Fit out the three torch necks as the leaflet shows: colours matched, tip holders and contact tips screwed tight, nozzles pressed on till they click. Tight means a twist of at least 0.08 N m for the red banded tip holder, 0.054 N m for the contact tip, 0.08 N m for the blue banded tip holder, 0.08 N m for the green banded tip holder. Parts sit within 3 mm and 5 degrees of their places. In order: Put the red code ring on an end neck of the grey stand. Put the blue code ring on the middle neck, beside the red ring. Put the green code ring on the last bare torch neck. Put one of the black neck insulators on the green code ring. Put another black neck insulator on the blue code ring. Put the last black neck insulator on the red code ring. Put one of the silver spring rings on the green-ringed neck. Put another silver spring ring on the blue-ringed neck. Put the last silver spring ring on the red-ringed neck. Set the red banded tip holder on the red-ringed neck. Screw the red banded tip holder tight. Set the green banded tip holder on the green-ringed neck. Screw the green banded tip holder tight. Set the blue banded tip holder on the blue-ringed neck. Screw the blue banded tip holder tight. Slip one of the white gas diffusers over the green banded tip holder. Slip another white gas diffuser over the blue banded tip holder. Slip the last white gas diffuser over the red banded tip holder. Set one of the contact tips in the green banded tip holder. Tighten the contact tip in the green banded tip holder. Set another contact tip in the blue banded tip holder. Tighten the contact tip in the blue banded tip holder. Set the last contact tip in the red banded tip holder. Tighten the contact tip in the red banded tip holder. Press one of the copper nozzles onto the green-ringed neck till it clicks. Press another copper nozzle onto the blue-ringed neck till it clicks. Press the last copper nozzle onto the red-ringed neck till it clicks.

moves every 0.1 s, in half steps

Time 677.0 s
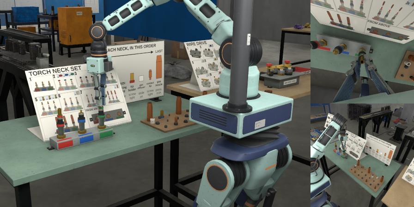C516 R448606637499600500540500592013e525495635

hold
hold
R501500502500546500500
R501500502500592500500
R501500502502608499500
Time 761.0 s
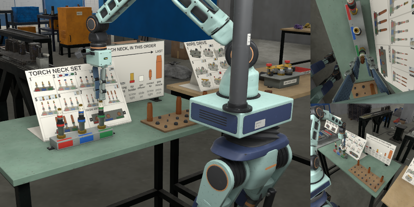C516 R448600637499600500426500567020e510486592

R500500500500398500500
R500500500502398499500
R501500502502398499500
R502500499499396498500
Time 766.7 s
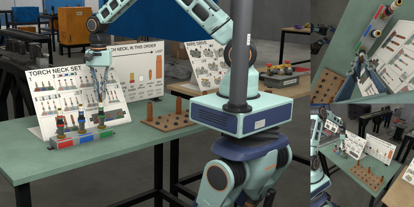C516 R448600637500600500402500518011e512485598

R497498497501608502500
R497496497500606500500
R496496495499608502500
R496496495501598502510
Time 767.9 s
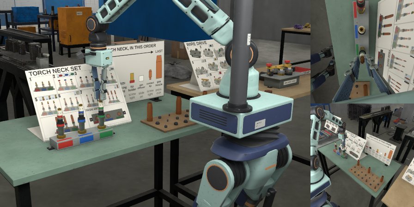C516 R448600637500600500415500553020e510486593

R500500500500398500500
R501500502500396500500
R500500500500398500500
R500500500500398500500
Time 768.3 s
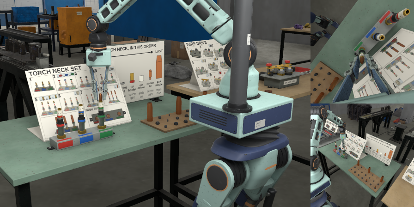C516 R448600637500600500402500479020e513485599

R500500500500396500500
R501500502500398500500
R501500502500398500500
R500500500500398500500
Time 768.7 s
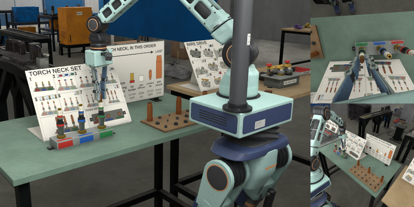C516 R448600637499600500444500417020e515484605

R500500500500398500500
R500500500500398500500
R501500502500398500500
R501500502500400500500
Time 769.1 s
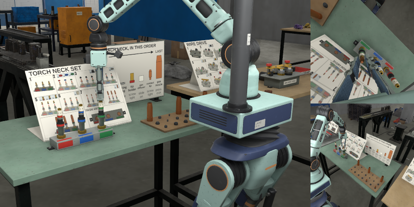C516 R448600637499600500518500402020e518484611

R500502500500396500500
R500502500500398500500
R502500499502400499500
R502500499502400499500
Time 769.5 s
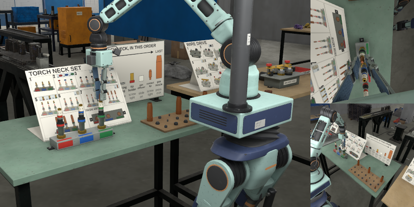C516 R448600637499600501582501442020e520485617

R500502500499398498500
R501502502499398498500
R501500502500396500500
R502500499500400500500
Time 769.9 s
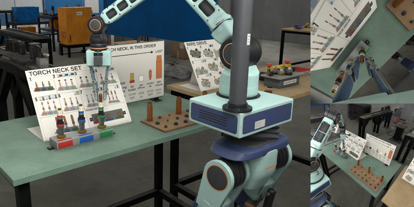C516 R448600637500600501599500516020e523487624

R500500500500398500500
R500500500498400501500
R500500500498400501500
R500500500500406500500
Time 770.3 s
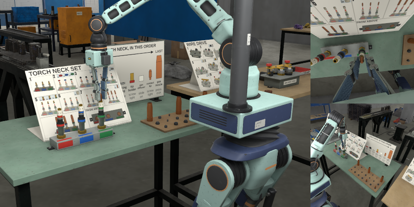C516 R448600637499600500560500580020e525490630

R500502500500442500500
R500502500500480500500
hold
R500498500500500500480
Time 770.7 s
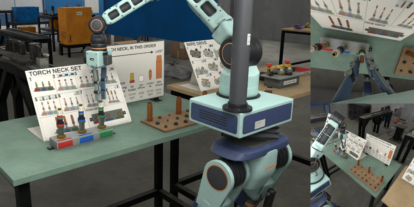C516 R448600637499600500546500589020e526491632

hold
R500500500
hold
hold
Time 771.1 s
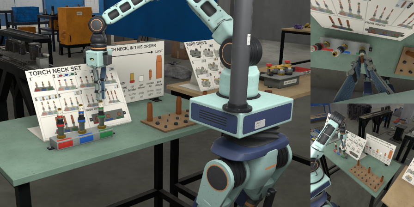C516 R448600637499600500546500589011e526491632

hold
hold
hold
R501500502500546500500
R501500502500592500500
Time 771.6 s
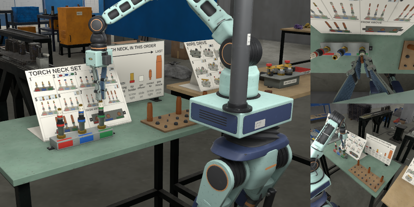C516 R448600637499600500565501576011e526491631

R500500500502608499500
R500500500502608499500e484484461
R500500500500608500500
R500500500500608500500
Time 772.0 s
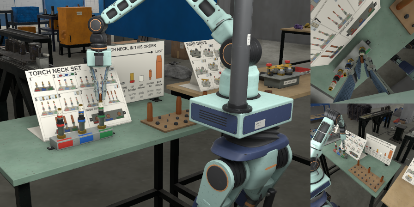C516 R448600637499600500600501504011e523487624

R500500500500608500500
R500500500500610500500
R500498500500610500500
R500498500500608500500
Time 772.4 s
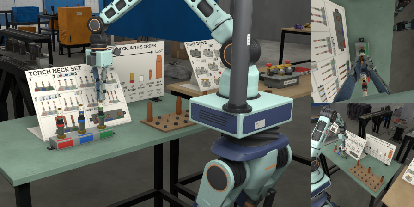C516 R448600637499600500571500430011e520485617

R500498500500608500500
R500498500500612500500
R500498500500610500500
R499498498500608500500
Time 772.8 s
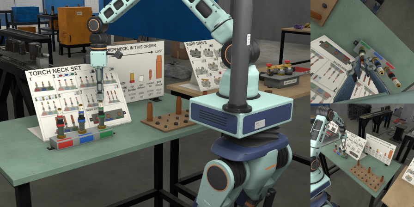C516 R448600637499600500496500400011e518485611

R499498498500610500500
R499498498500610500500
R499498498500608500500
R499498498500610500500
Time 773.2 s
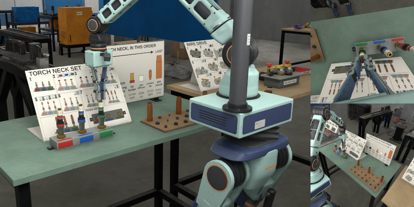C516 R448600637500600500424500436011e515484605

R499498498500610500500
R499498496500608500500
R499498496501610502500
R499498496501608502500
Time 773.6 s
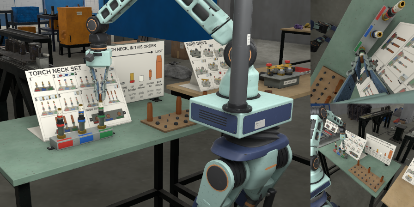C516 R448601637500600500401500513011e512485599

R497498497500608500500e483506465
R497496497500608500500
R497496497501610502500
R496496495501600502510
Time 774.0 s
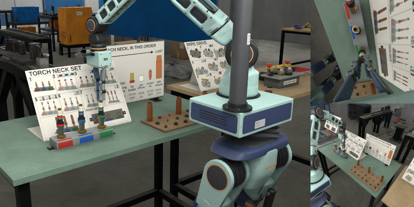C516 R448601637500600500441500581011e509487592

R496496495501562502509
R497496497501522502500
R502502501500504500500
R501502502500492500500
